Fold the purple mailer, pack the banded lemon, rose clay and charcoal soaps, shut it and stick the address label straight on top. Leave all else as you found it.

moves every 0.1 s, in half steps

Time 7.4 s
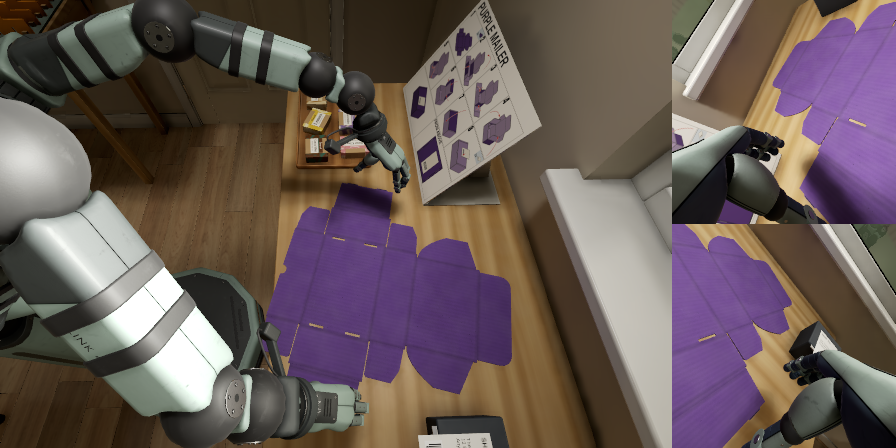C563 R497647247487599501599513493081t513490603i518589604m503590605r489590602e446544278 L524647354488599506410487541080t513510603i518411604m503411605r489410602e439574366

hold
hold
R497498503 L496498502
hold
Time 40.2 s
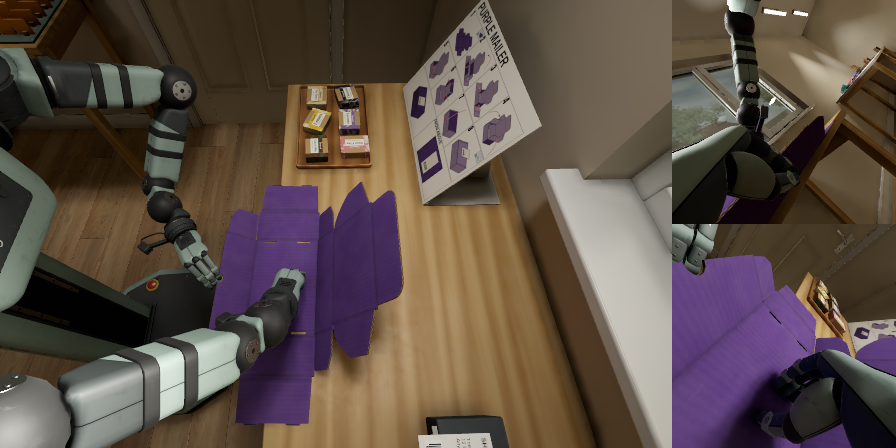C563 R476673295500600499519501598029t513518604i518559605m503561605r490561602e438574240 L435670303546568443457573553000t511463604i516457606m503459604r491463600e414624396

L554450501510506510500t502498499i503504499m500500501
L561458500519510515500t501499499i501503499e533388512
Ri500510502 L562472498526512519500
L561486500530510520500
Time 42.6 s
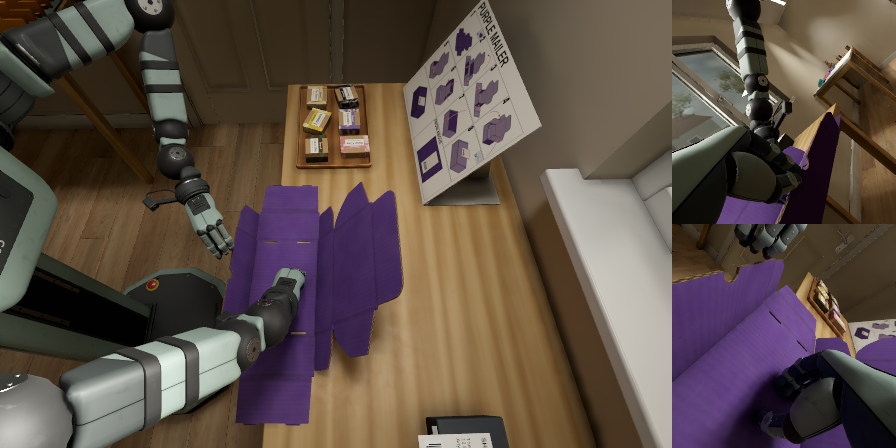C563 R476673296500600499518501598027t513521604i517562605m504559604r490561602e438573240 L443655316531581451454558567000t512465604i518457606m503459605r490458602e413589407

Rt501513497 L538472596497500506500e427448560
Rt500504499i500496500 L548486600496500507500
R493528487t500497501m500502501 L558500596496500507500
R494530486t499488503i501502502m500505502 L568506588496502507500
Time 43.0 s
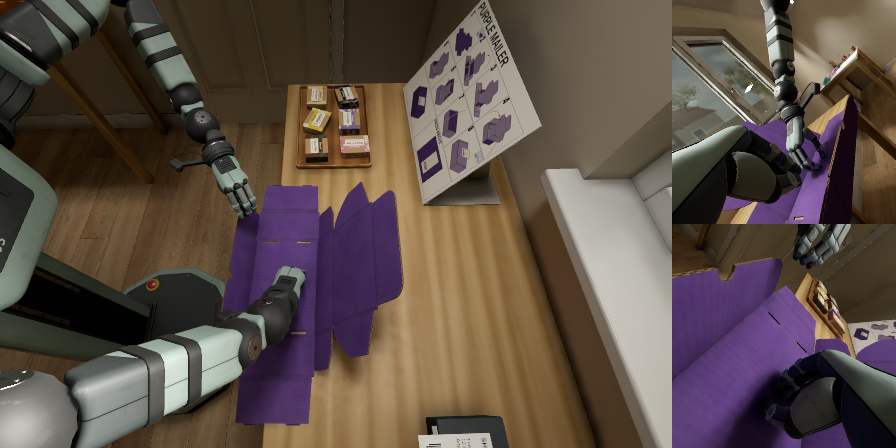C563 R476674297500600500518500598016t513529602i517559603m504556604r490561602e439574240 L454652337528581448451558565000t512465604i518457606m503459605r490458602e401581417

R494532486t499487502m500506502 L576510577495500506500
Rt499485503i501503503 L580518561496500504500
Rt498485502m499506502 L586528548497500506500
Rt498485502i501504502m499506502 L596540538499500504500
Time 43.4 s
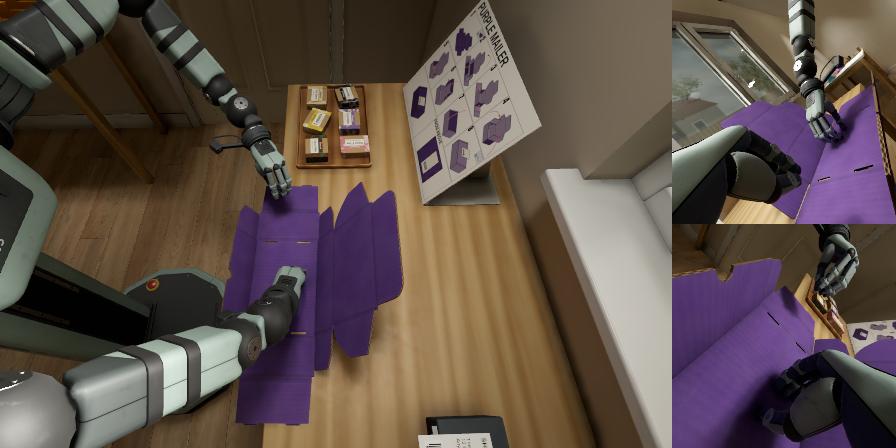C563 R476673297501600500519500598025t513521604i518558605m503560605r490561602e439574240 L471657350524581446449558564000t512465604i518457606m503459605r490458602e404585415

Rt498486502i501505502 L601542532499500501500
Ri501506502 L606536528
Ri501506502 L607524518500498500500
Rt499490501i501507501 L609514501
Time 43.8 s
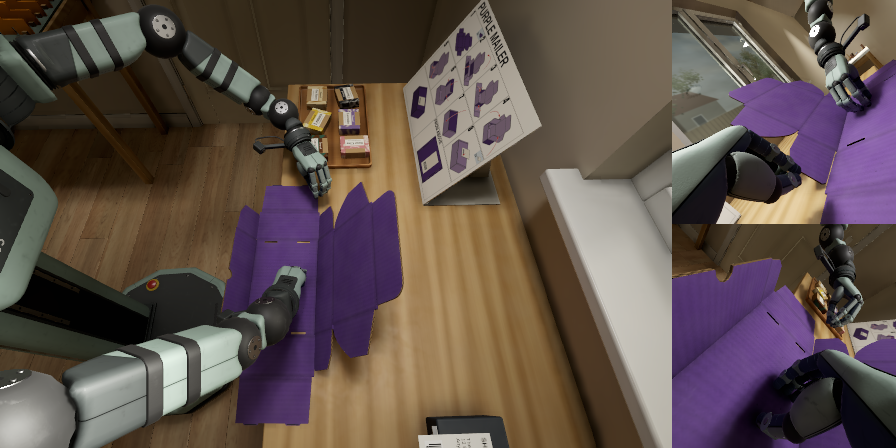C563 R476673297500600500519500598031t512516605i518558606m503562605r490561602e439574240 L492663355523580445449558563000t512465604i518457606m503459605r490458602e415600405

R491534486m500502501 L596514480
Ri500508501 L562524451t501496499e529562437
R491534486t499494500 L526532440e517538458
Ri500508501m500501501 L501528452
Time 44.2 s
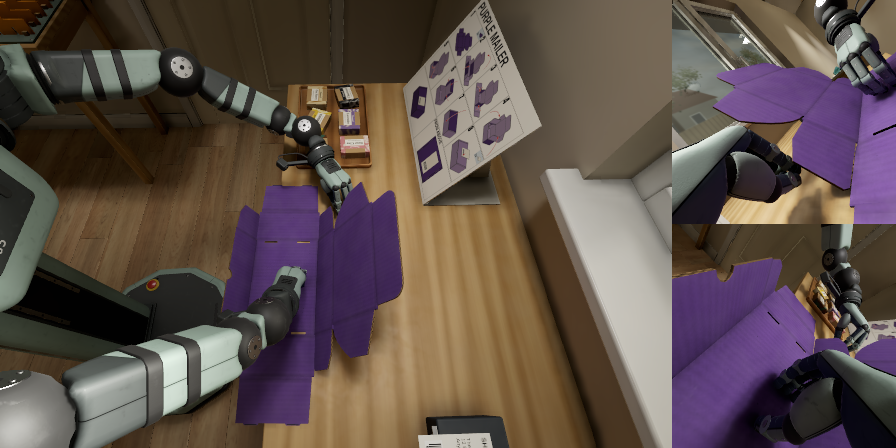C563 R476673296501600499518501598035t512514605i518559605m503563605r490561602e438574240 L503669345523580445449558563000t512464604i518457606m503459605r490458602e421612392

Rt500496500i500508501 L481510474
R490532488t500498500i500508501m501499501 L455484493
Rt500499500 L434466503
R491532489i500509501m501498501 L425466498
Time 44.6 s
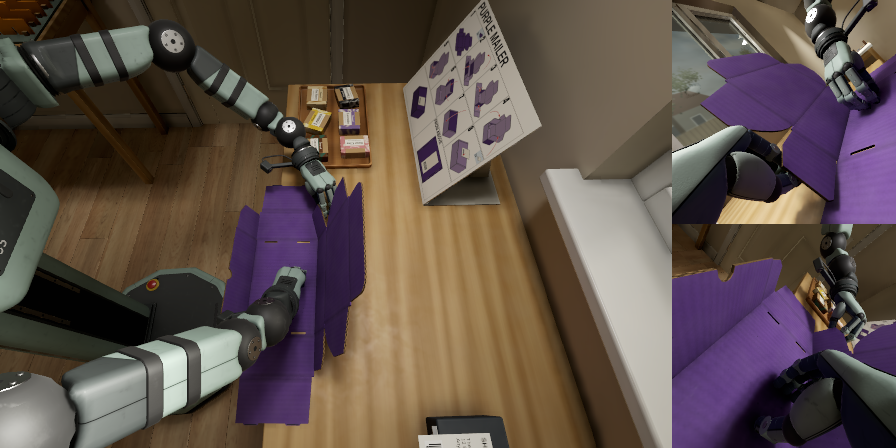C563 R476673296501600500519500598035t512513605i518559605m503563605r490561602e438574240 L493665344524580445449558563000t512464604i518457606m503459605r490458602e419603399

Rt500500501 L430472481
Rt501501501m501497501 L439478459t501494498i499505498m501501499
Rt501502501 L454486441t503478490i498514494m501505497
Rt501503500m501496501 L469492427t506466479i497522488m501509494e507490493
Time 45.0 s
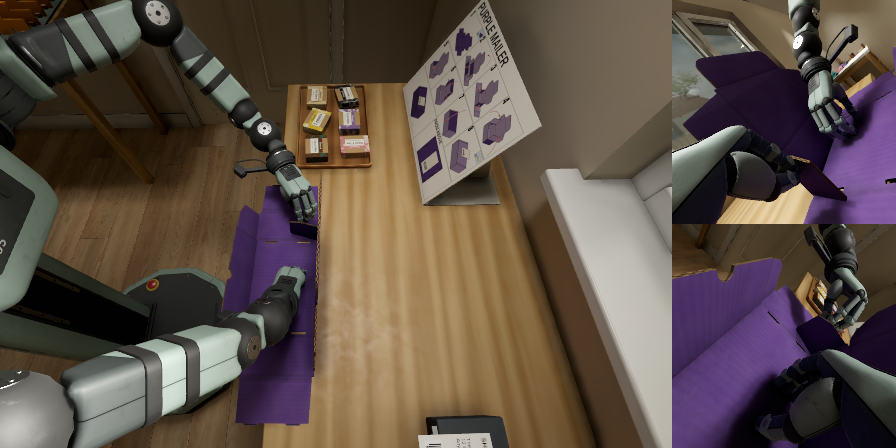C563 R476673296501600499519501598036t512514605i518561606m503563606r490561602e438574240 L481661335524580445449558563000t512461603i519459605m504459605r490458602e416593404

L482496434t507464476i497523487m501510494e514496483
Rt501504499m501495500 L492500459t507468478e512500487
Rt501505499 Lt507471479e507502496
Rt501506499i499508500m501494500 Lt507477483m502508495r500504500
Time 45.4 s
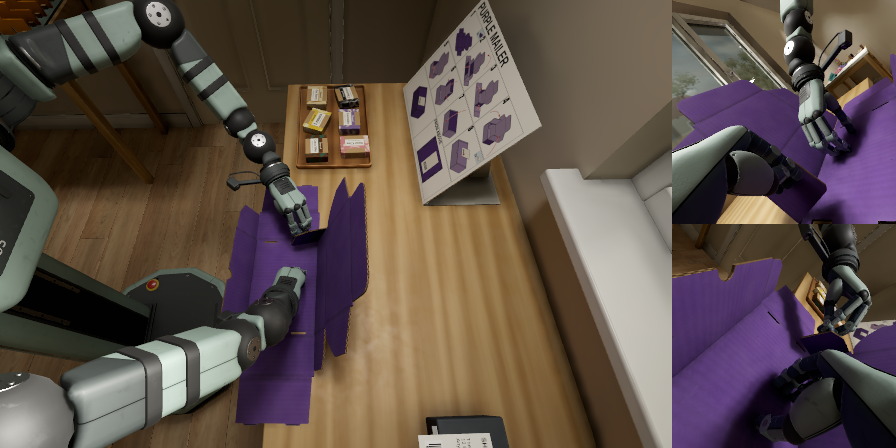C563 R476673296501600500518500598035t512515605i518561606m504563606r490561602e438574240 L479661328524580445449558563000t511451598i517463603m502461603r490458602e418592402

R491532489t501506499 Lt505486491i499514491m502505497
Rt501507499i499507500m500494500 Lt503493497i500509494m501503498r500503500
Lt501500502i501504496m500501499
Rt501508500i500504501m500493500 L501502499t500508505i502499498m500499500
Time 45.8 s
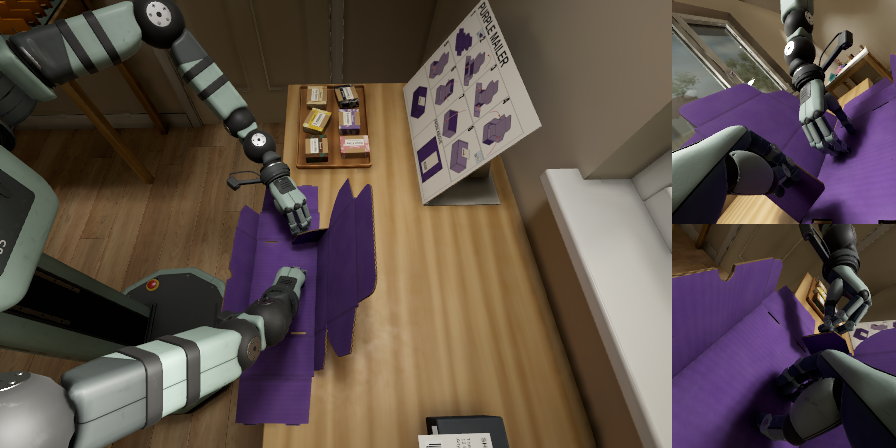C563 R476673296501600500518500598034t512517604i517564605m504562605r490561602e438574240 L480661328524580445449558563000t512451600i519463602m503460604r490462602e418592402

L503502497t500511505i502497499m500498501
Ri501503501 Li500497500
Ri501502501
Rt501504499i501500501m500499500 Lt498510504
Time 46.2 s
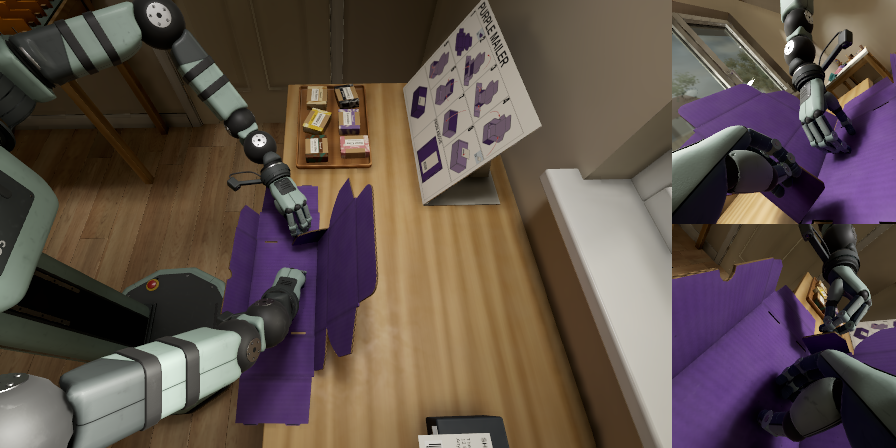C563 R476673296501600499519501598028t513520605i517565606m504556605r490561602e438574240 L480661328524580445449558563000t512453601i520461601m503459604r490462602e418593402

Ri501499501m500501500 L501502501i501499501
Ri501498500m500503500 L506504525
Rt500501500i501498501m500504500 L514506555t497509503i501501500m500500501
Ri501498500m500504500 L530512564507510501500t497510503m500499501r500498500
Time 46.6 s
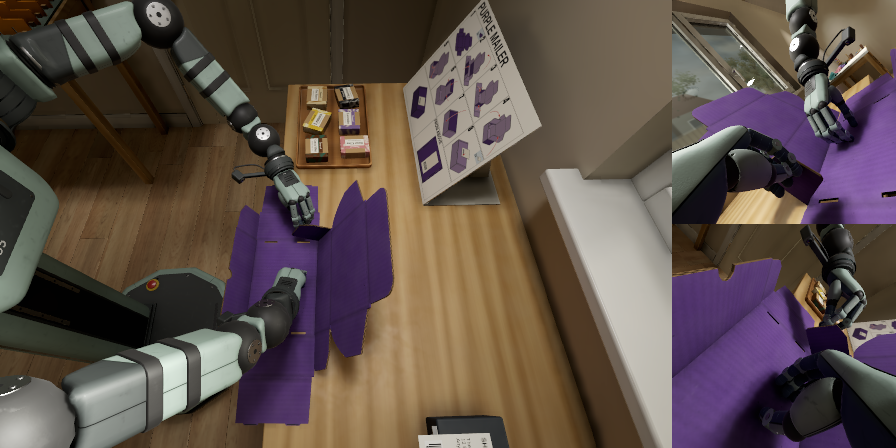C563 R476673296501600500519500598027t513522604i517564606m504559605r490561602e438574240 L482662335523581445449558564000t512454602i520462601m503460605r490462602e417593403

Rt500499500i501497500m499504500 L544514555517524502500t497511502i502498500r500497500
Rt500498500i501497500m500502500 L541508533523530502500t496514503i502494501m500494500r500493500
Ri501496500m500501500 L527496515524532504500i502491502m500498500r500497500
R490532488t499498501i501496501 L514478505524530504500i501495501m500495501r500495500
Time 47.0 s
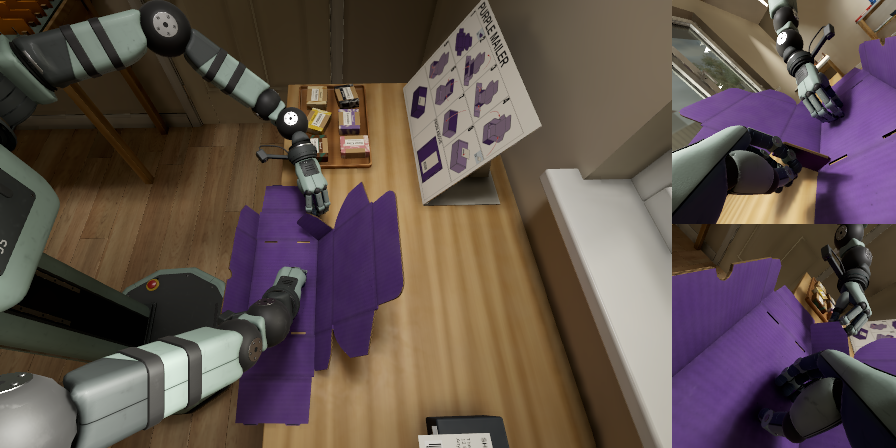C563 R476673296500600500519500598028t514521604i518563605m504560605r490561602e438574240 L488663342510589455464545581000t512458603i522456602m503459604r490457602e421594398

Rt499497501 L509464503523530502500i501495501
Ri500496501 L507456501523530502500t496514504i500495501m500491502r500494500
Ri500496500 L507458498523528502500t496511503i499497501m500495502r500499500
Rt498497500i501496500 L510462495523528502500t497509502i499497501m500494501r500497500
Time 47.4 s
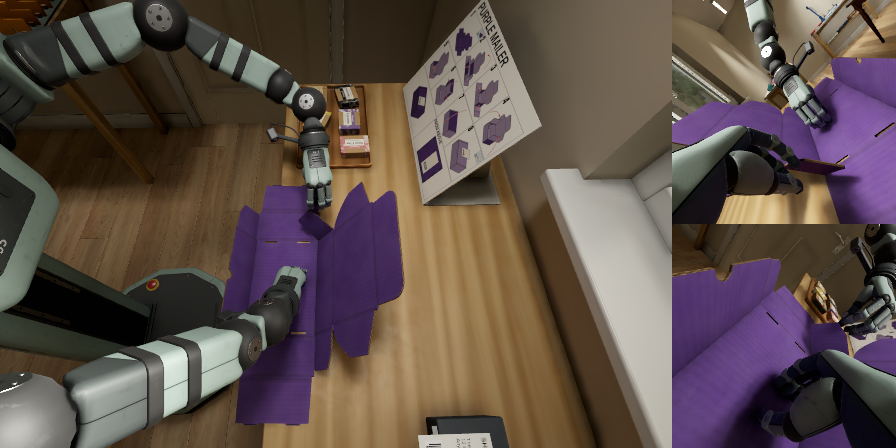C563 R476673297501600500519500598029t513520604i517562606m504561605r490561602e438574240 L490654343501595469482531593005t509470606i522451603m503453606r490453602e425586391

Rt498496500i501496500 L508476491523528502500t500501500i498500501m500501500r500502500
L511486483523530502500t501501500i499500501m500498500r500498500
Rt498496501i501495500 L512490473523532502500t502498499i499502501m500503500r500502500
R490534485t498496501 L514494461524532504500t502500499i499500501m500499500r500498500
